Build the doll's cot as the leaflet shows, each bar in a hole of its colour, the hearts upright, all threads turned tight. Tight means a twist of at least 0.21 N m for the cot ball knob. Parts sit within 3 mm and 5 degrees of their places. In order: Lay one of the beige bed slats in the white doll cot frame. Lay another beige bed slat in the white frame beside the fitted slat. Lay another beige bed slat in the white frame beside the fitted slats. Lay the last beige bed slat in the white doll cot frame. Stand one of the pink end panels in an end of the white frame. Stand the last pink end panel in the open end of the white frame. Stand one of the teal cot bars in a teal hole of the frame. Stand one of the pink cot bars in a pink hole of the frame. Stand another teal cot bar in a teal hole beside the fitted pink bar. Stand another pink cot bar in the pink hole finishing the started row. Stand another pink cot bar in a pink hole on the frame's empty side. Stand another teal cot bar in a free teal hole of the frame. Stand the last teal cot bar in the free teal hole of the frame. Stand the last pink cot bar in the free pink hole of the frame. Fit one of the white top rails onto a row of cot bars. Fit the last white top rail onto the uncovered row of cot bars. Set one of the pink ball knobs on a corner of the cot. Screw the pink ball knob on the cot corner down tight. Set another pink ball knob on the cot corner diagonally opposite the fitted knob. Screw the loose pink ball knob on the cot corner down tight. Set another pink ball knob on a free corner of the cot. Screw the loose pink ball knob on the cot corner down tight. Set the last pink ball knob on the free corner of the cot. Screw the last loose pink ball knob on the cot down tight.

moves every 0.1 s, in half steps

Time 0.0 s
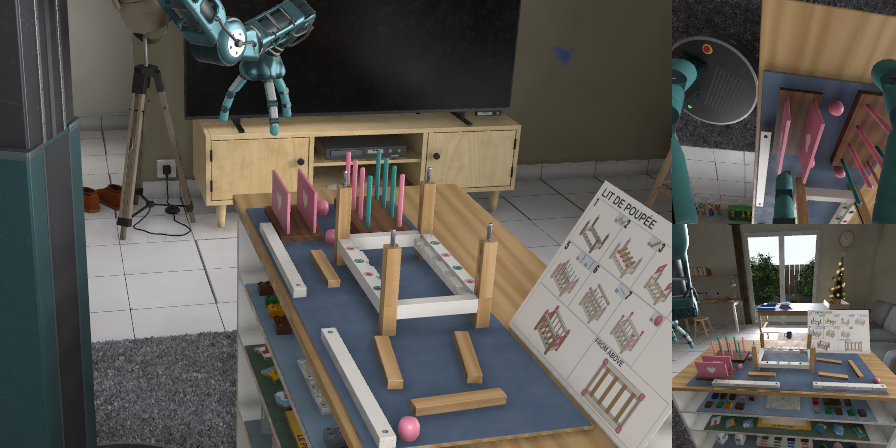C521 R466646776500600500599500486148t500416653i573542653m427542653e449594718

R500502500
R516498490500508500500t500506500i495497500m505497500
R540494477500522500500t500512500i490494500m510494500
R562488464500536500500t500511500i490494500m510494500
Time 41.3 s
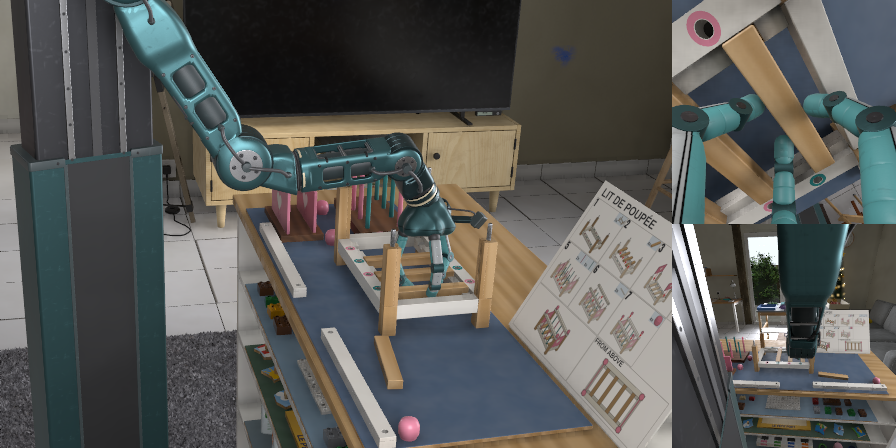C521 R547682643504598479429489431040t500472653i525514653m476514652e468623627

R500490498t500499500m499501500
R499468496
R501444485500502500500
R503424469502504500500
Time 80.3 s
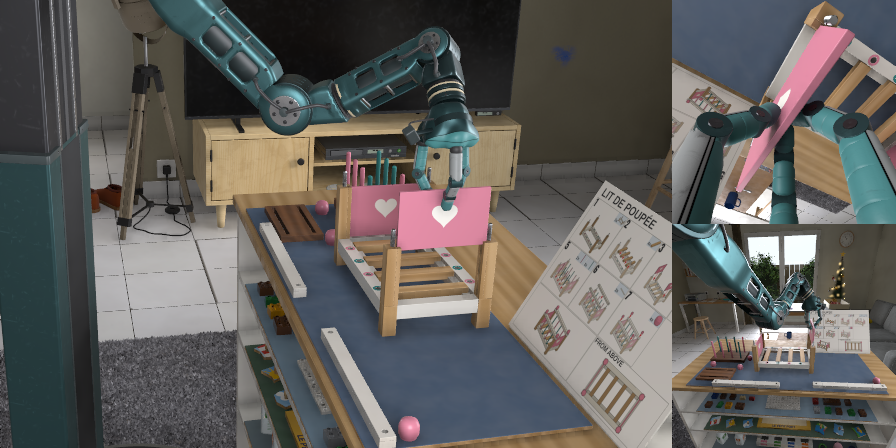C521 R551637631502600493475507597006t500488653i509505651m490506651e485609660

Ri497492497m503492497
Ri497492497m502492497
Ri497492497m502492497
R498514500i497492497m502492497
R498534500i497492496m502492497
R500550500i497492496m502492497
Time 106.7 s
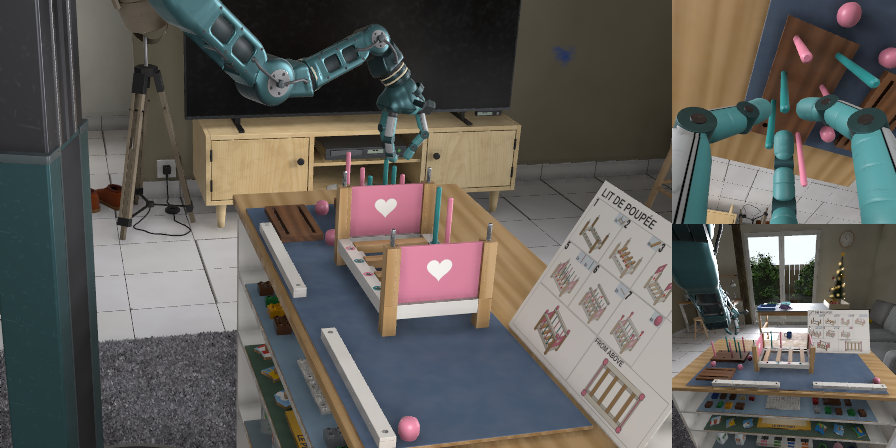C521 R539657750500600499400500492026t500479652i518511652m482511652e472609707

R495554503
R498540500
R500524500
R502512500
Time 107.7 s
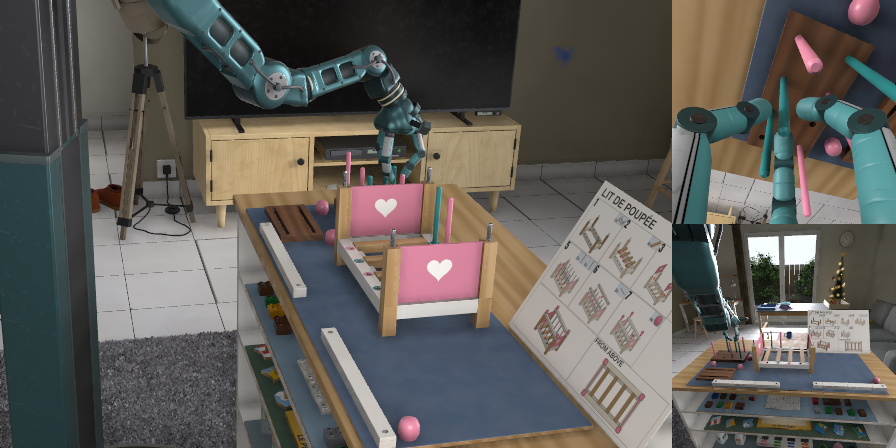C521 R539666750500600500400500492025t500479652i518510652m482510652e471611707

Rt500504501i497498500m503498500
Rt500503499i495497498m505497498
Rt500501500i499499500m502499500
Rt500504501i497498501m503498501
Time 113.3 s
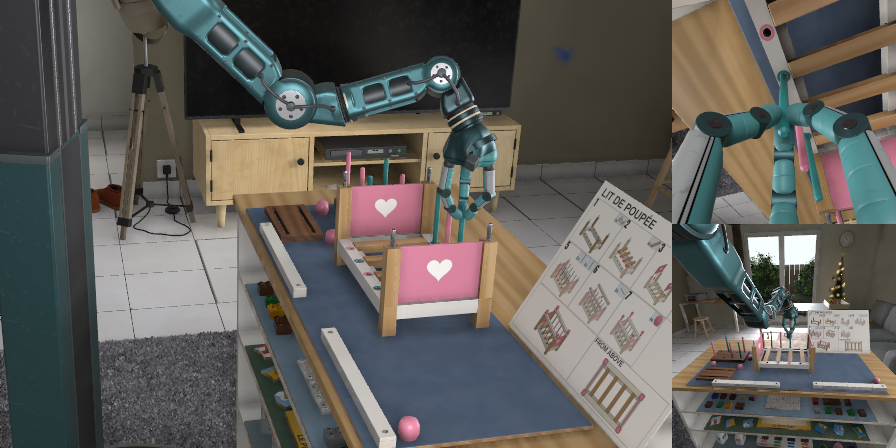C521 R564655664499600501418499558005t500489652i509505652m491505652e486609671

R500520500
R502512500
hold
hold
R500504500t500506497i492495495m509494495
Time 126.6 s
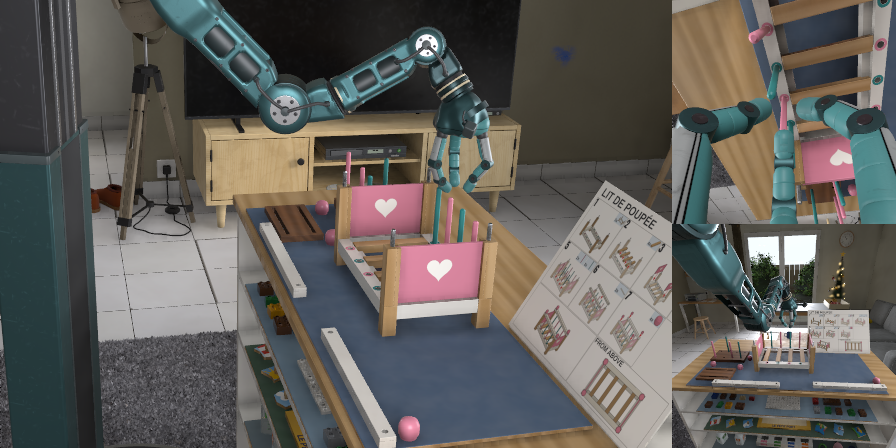C521 R559641667501600498411502546025t500479652i518511653m482510652e483612671

R464504600500484502500
R464504598500484502500
R466504597502484502500
R466504599502484502500
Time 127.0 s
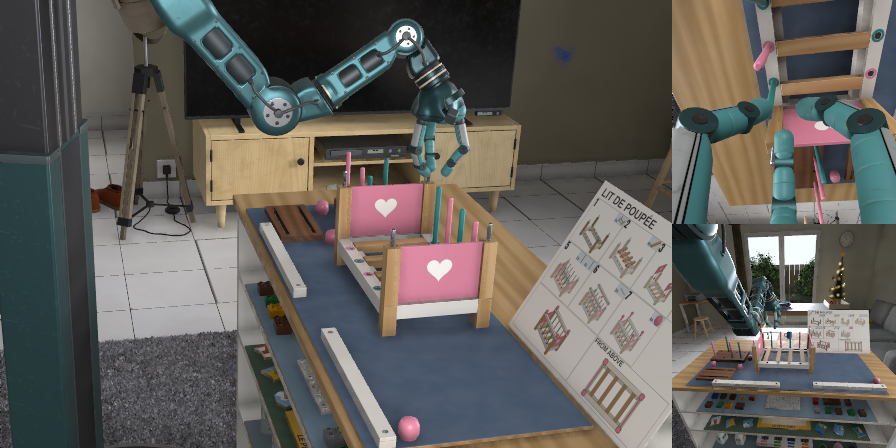C521 R552641686501600499407502536025t500479652i518511653m482510652e478615680

R466504599500486502500
R464504600500486500500
R464504598502484500500
R464504598502484502500
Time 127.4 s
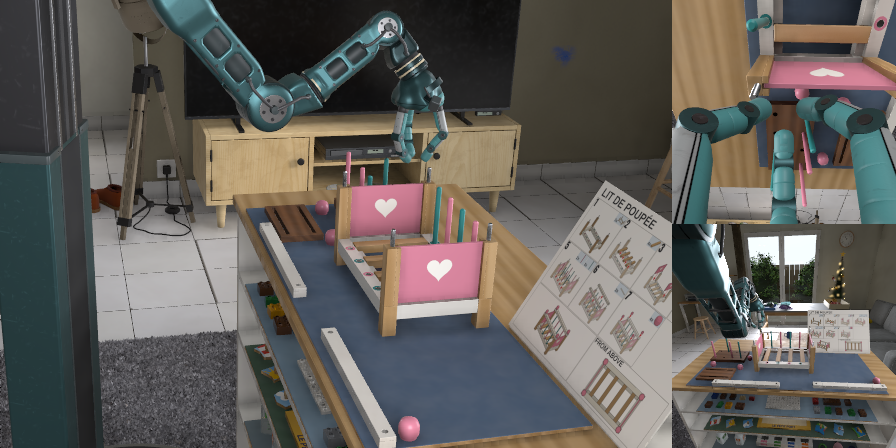C521 R545642708501600499403502525025t500479652i518511653m482510652e473616690

R466502597500484502500
R466502597500484502500
R466504597502484500500
R466502599502484500500
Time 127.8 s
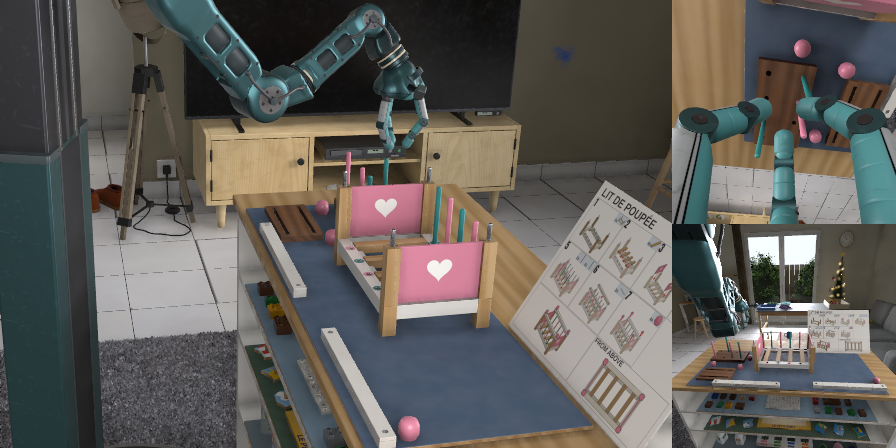C521 R536642732501600499401501511025t500479652i518511653m482510652e470615699

R466502599500484502500
R464502598500486502500
R464504598502486500500
R464506598502484500500
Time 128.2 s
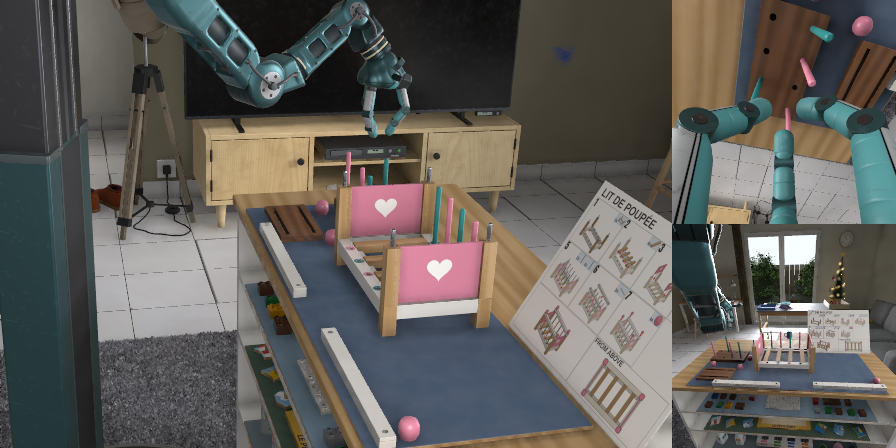C521 R528642754500600500400500500025t500479652i518511653m482510652e467611709

R461514594502484500500
R458526587502488500500
R453552566500492500500
R454572543
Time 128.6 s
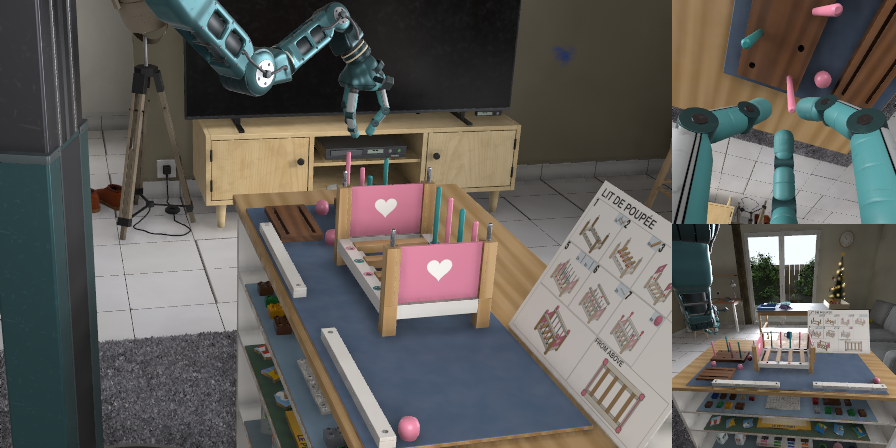C521 R519650771500600499400500492025t500479652i518511653m482510652e463608718

R466576522
R481568508
R492554502
R500542500
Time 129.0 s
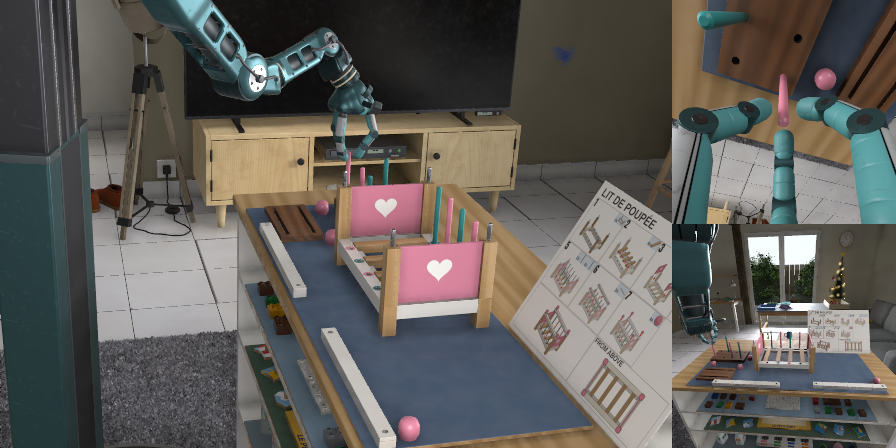C521 R515663773500600499400500492025t500479652i518511653m482510652e459610718

R502526500
R502512500
R500504500
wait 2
Rt500506500i495497500m505497500
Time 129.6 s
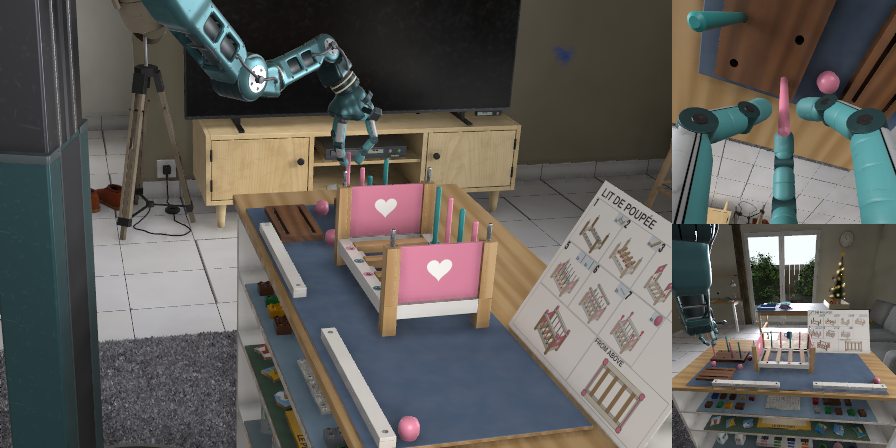C521 R515666773500600500400500492025t500479652i518511653m482510652e459610717

Rt500510500i491495500m508495500
Rt500503499i495497498m504497498
Rt500501500i498499500m501499500
Rt500501500i499499500m501500500
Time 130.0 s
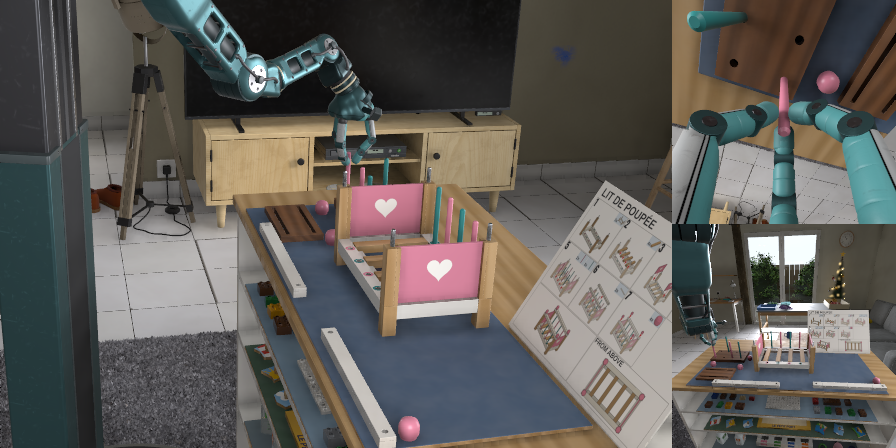C521 R515666773500600500400500492012t500485652i512507652m488507651e459610717

Rt500505499i495497499m504497499
Rt500502500i499499500m501499500
Ri499499500m501500500
Rt500504498i495497497m505497497
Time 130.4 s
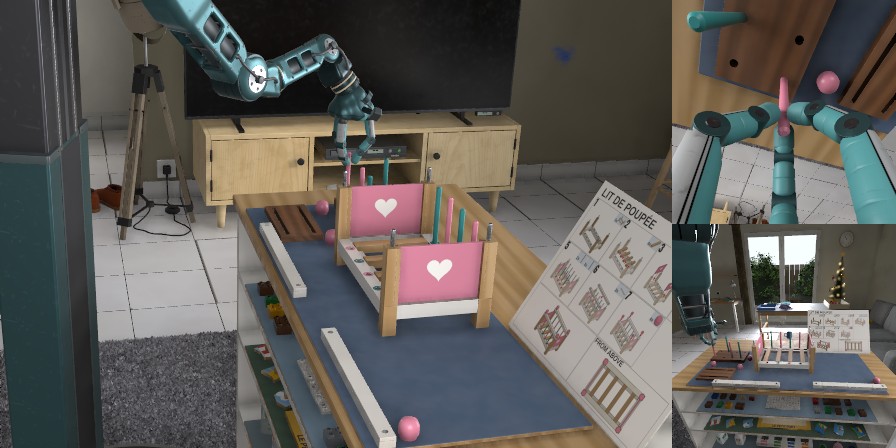C521 R515666773500600500400500492009t500487652i511506652m489506652e459610717

Rt500508496i490494494m510494494
R500494500t500509495i489494493m511494493
R500480500m510494494
R500470500
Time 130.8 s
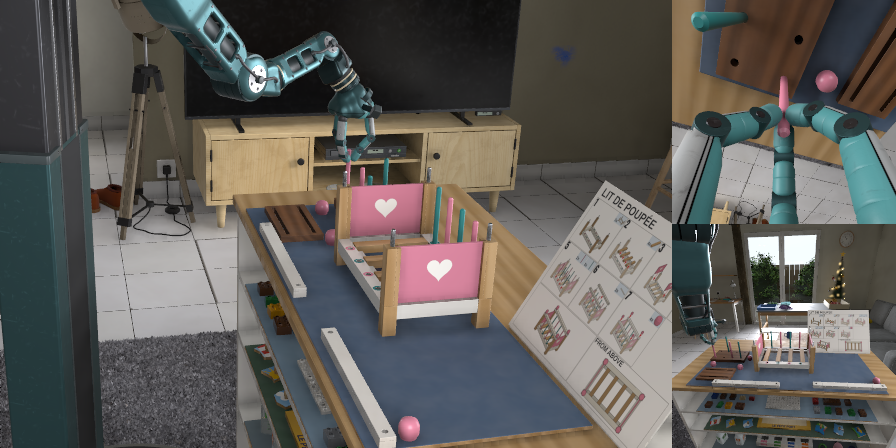C521 R515663773500600500400500492005t500489651i509505651m490506651e459610717

R500470500t500507497
R500478500
R500490502
R502498502500500502500
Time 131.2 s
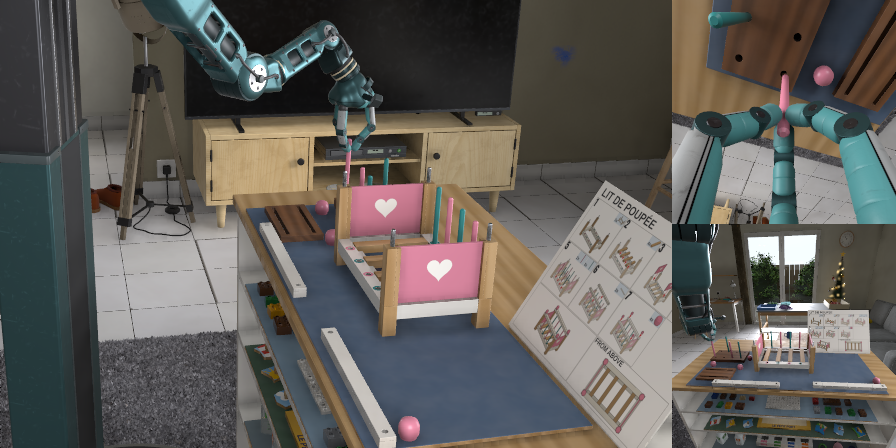C521 R515658772501600500400501492005t500489651i509505651m490506651e459610718

hold
hold
hold
R498476490
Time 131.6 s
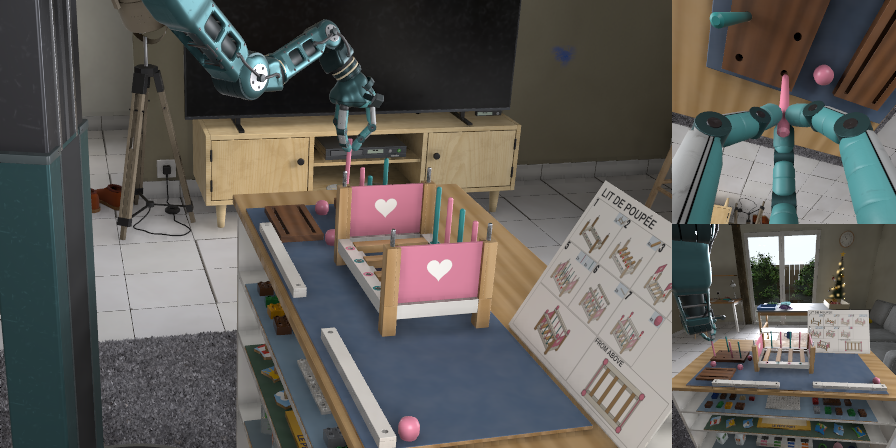C521 R515658773500600500400500492005t500489652i509505651m490506651e460610718

R497446478
R499422467
R499410459
R502408451500504500500
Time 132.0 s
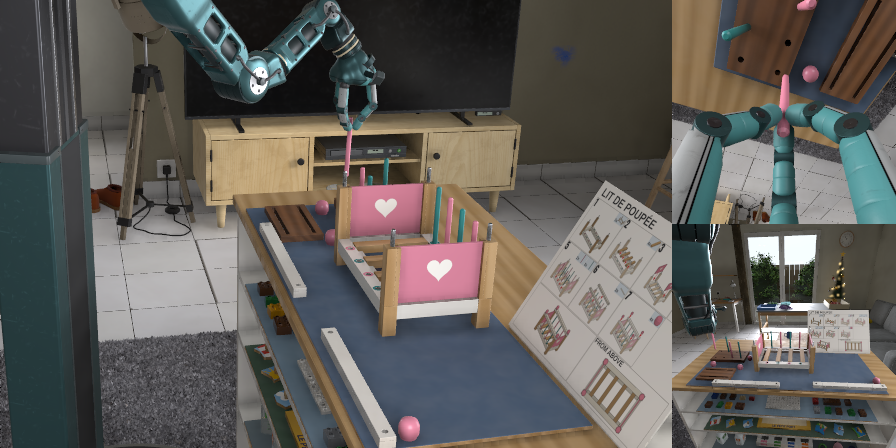C521 R515645767500600500400500492005t500489652i509505651m490506651e460611716

R501414440500508498500
R502428426503514495500
R505446411508520492500
R508468398510526490500
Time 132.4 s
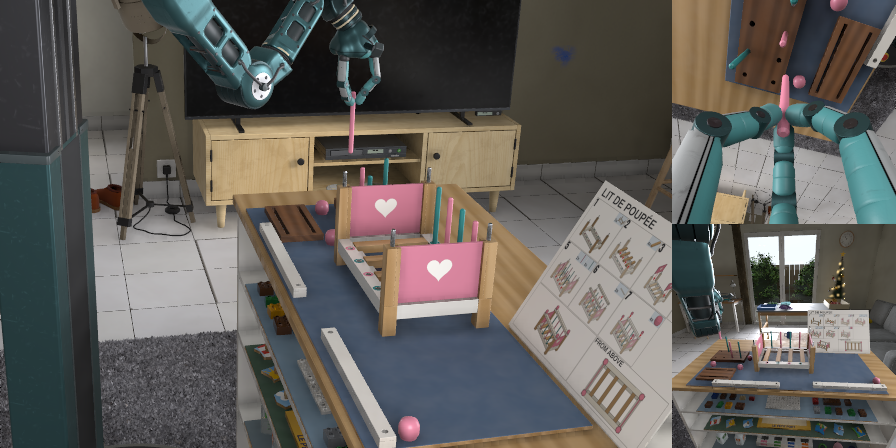C521 R515626751505600504400505502005t500489652i509505651m490506651e462613711

R509484390508532488500
R509496390508534488500
R509502392508534488500
R511504391507534486500
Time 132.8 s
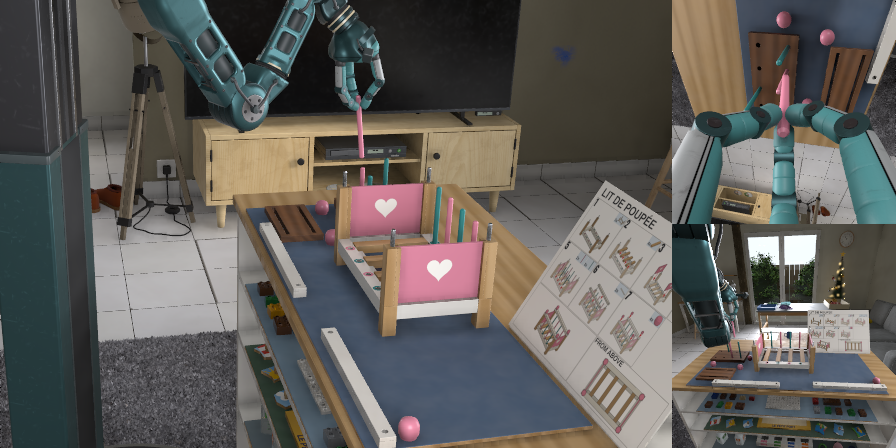C521 R517623727515598509404512526005t500489652i509505651m490506651e460621699

R511502389505534487500
R511502389504534489500
R509504392502534491500
R510508394501534494500
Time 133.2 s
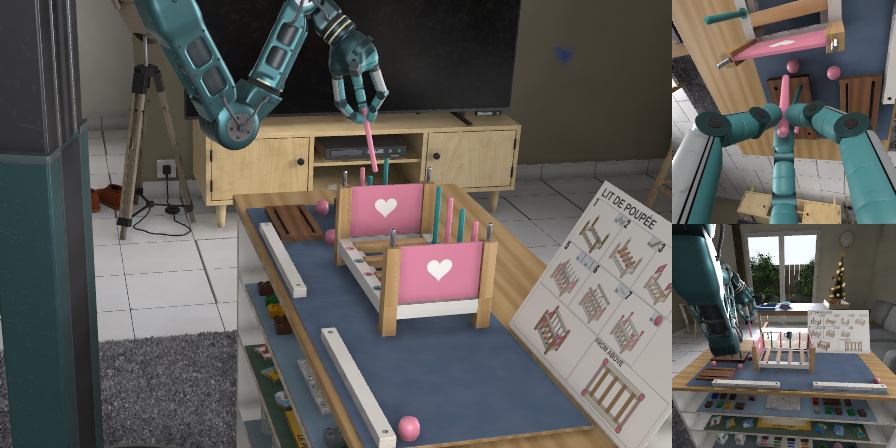C521 R520623706525596509414518547005t500489652i509505651m490506651e457626688

R506516398500534498500
R498542415497530507500
R488572435496524517500
R480592463495516524500
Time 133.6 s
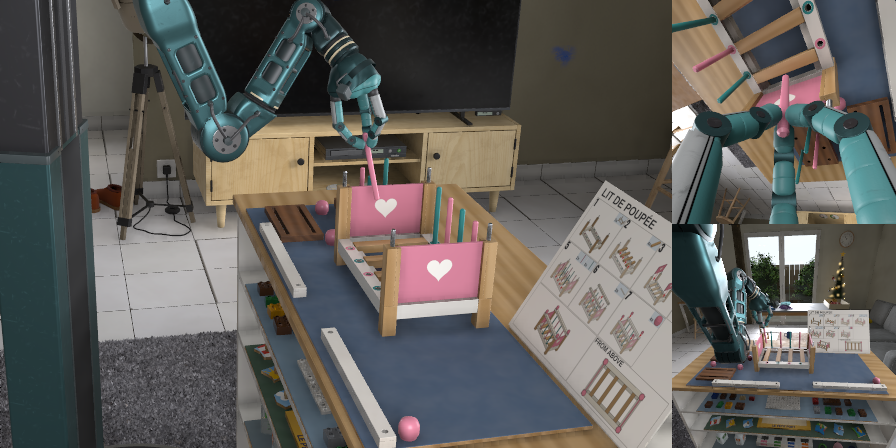C521 R519632684522597502428515567005t500489652i509505651m490506651e453629679

R477596487495510524500
R483578498497506523500
R492554500496504521500
R498532500497502515500
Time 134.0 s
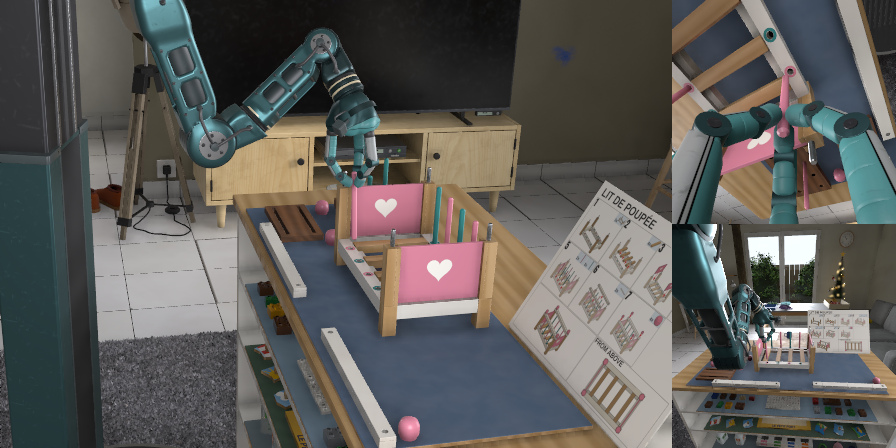C521 R515648682505600498430505571005t500489652i509505651m490506651e449630677

hold
R502504500500500502500
R500502500
hold
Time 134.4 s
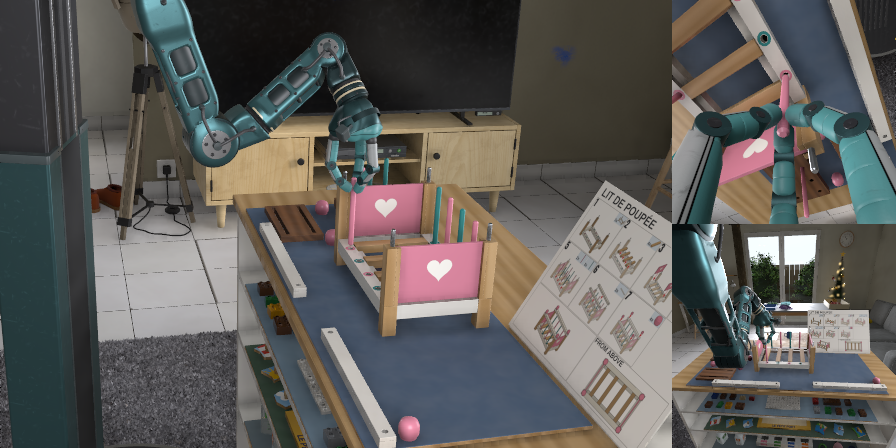C521 R515650682501600497430503571005t500489652i509505651m490506651e450630678

hold
R500506500
R502510500t500508496i491495495m509495495
R500512500
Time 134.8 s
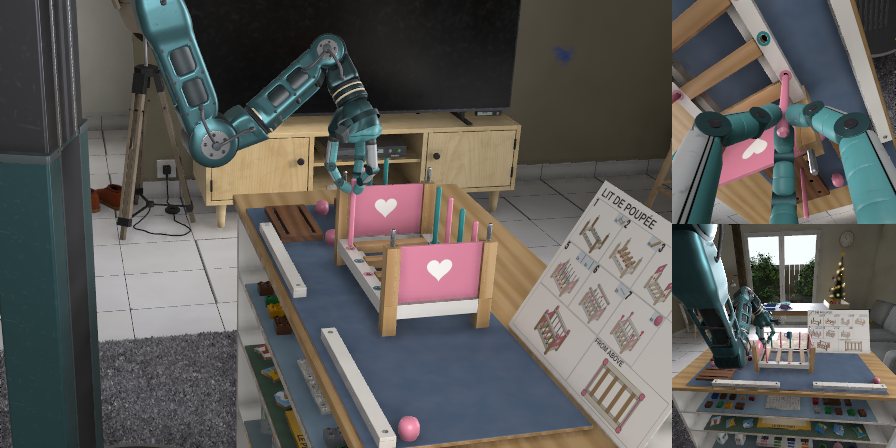C521 R515651682502600497430503571005t500489651i509505651m490506651e449630677

R500510500
R500512500
R500516500
R500522500
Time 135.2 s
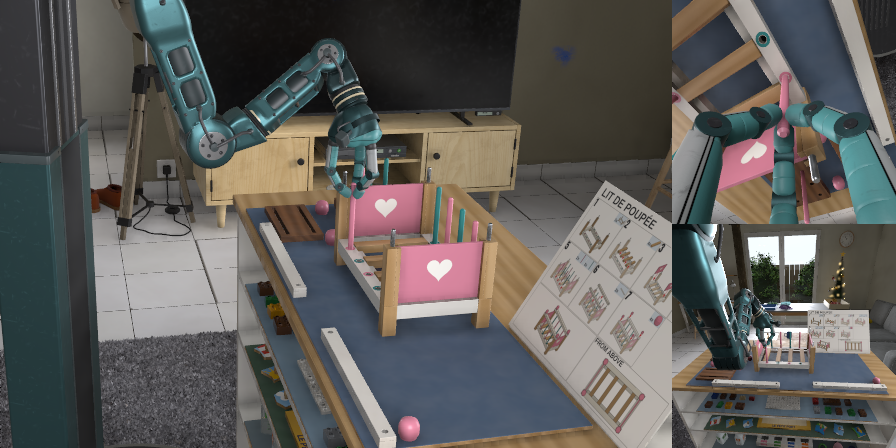C521 R515653682501600497430503571005t500489651i509505651m490506651e448631677

R500524500
R500520500
R500512500
R500506500
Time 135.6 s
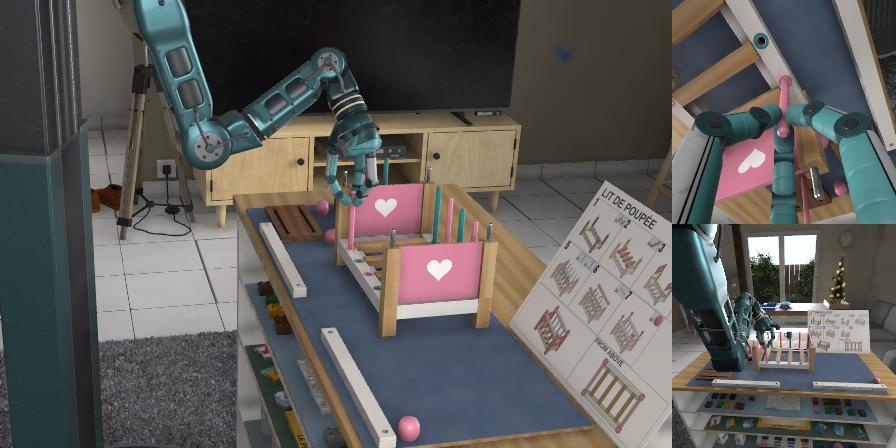C521 R515657682502600497430503571005t500489651i509505651m490506651e447631676

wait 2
Rt500504498i495497498m505497498
Rt500501500i499500500m501500500
R500504500t500499500i501500500m499500500
Rt500498500i501501500m499501500
Rt500498499i502501499m498501499
Rt500497500i502501500m498501500
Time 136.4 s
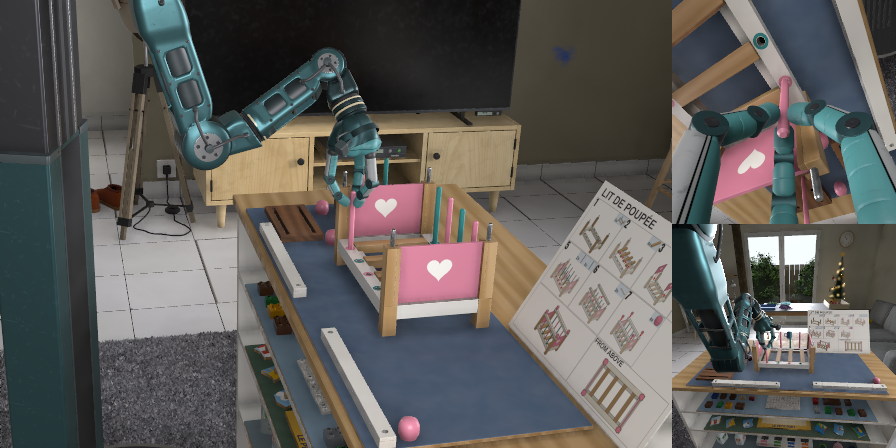C521 R515657682502600497430503571009t500487652i511506651m488507651e447631676

Rt500493500i506504500m494504500
Rt500493501i506504501m495503501
Rm496503501
hold
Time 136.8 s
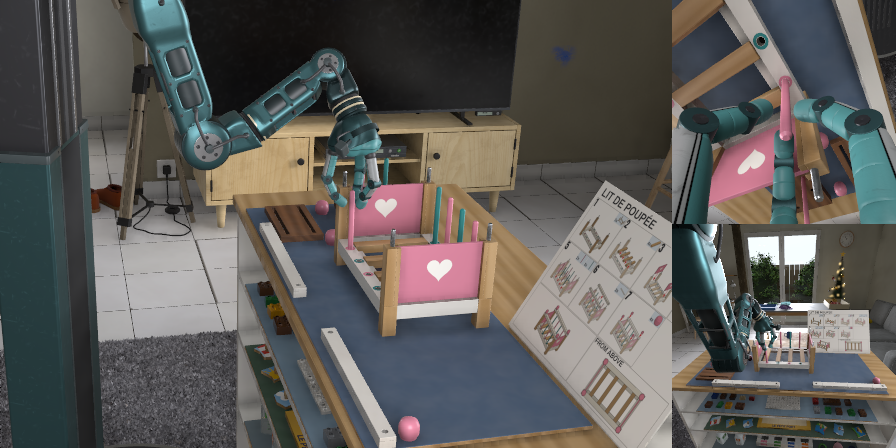C521 R515657682502600497430503571023t500480652i517510652m483510652e447631676

R500492500
R500472500i501501500
R505452513500494500500m499501500
R513442532500486500500
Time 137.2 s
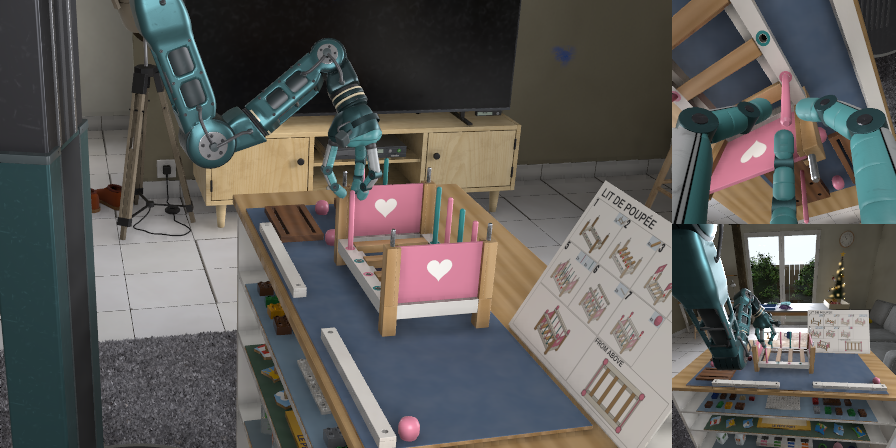C521 R515653683502600498430503571024t500479652i518510652m483510652e449630678

R518444555500476502500
R523456577500468502500
R524478591500458502500
R521504596500452502500
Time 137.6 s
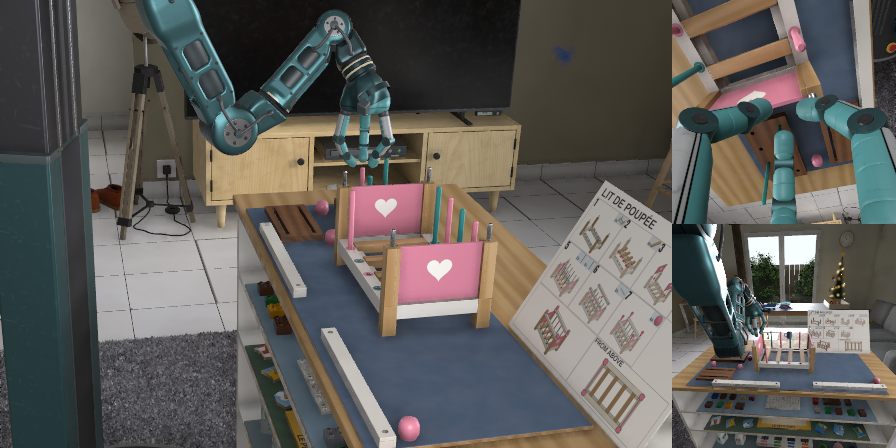C521 R520641699501600498414502551026t500479652i518511652m482511652e458626685

R517518597500450502500
R517524597502450500500
R519526598502450500500
R519526598502452502500
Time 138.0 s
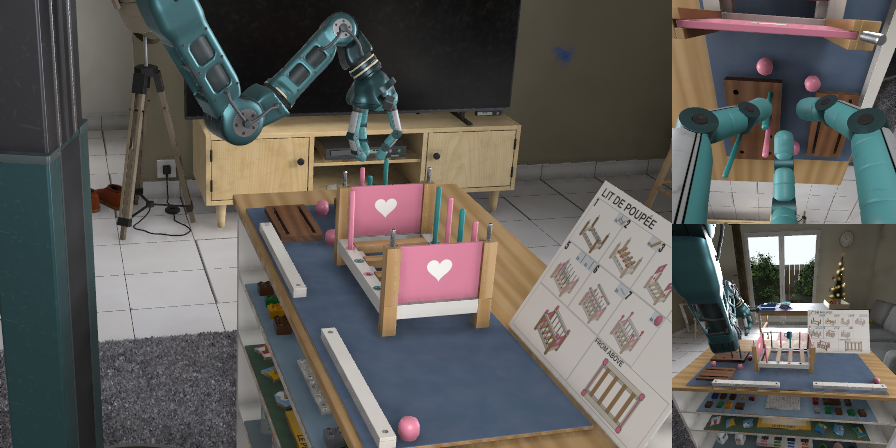C521 R524646720501600498401501516026t500479652i518511652m482511652e459624692

R521526598502456502500
R525526595504458499500
R525526595504460499500
R527526596502464500500
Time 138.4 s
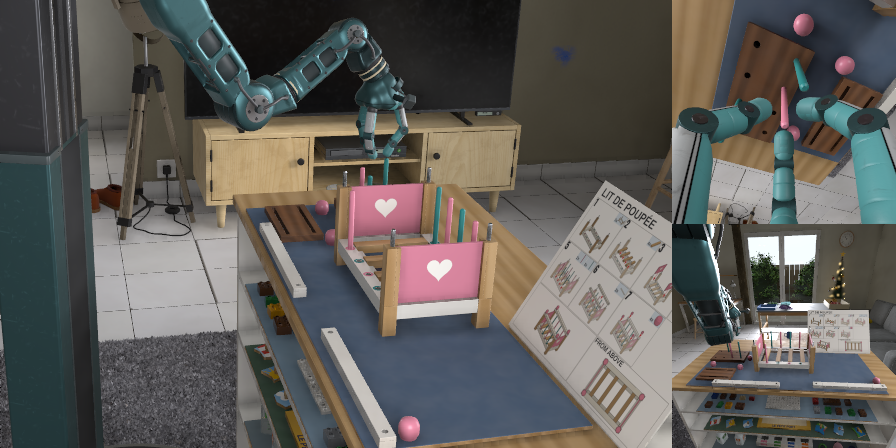C521 R529651741500600499401500484026t500479652i518511652m482511652e464618700

R527526596502468500500
R527526594504468499500
R525532578504474499500
R517544550502484500500
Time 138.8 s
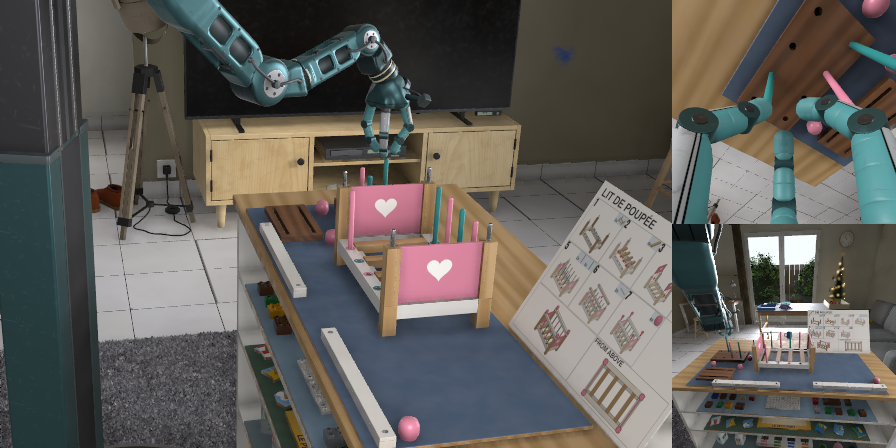C521 R534656761500600499408500461026t500479652i518511652m482511652e470609710

R509550523502492500500
R503546505
R502532500
R500518498
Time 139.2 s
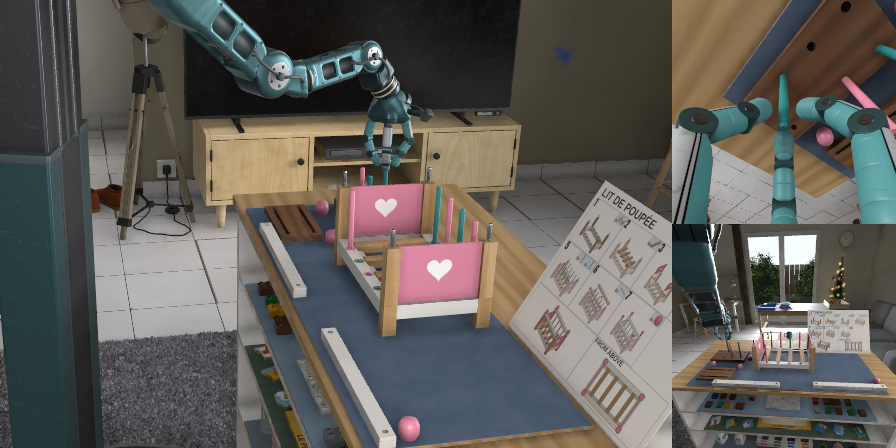C521 R535665764500600500409500458026t500479652i518511652m482511652e471607712

R500510498
R500506500
hold
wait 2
Rt500505500i496498500m504498500
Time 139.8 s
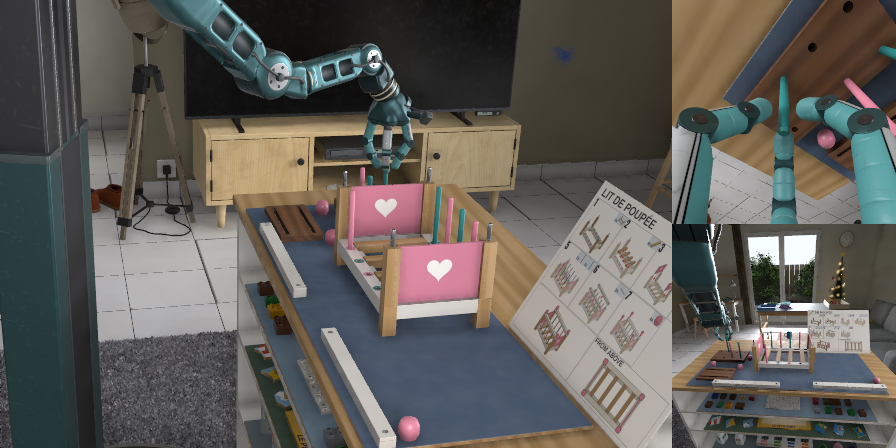C521 R535666764500600500409500458026t500479652i518511652m482511652e471607711

Rt500510500i491495500m509495500
Rt500502499i497498499m503498499
Rt500506497i492496496m508496496
Rt500503500i497499500m503499500
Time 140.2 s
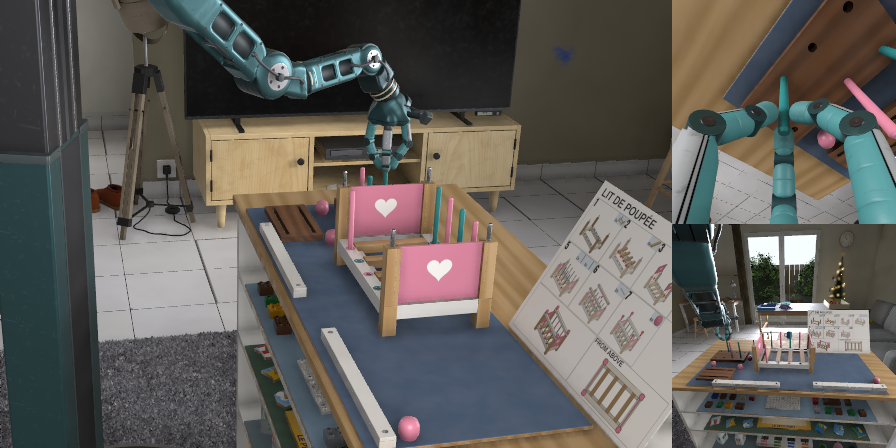C521 R535666764500600500409500458012t500486651i512507651m488507651e471607711

Rt500502502i499499502m501499502
Rt500498501i502501501m498501501
Rt500501498i497498497m503498497
Rt500509495i489494494m511494494
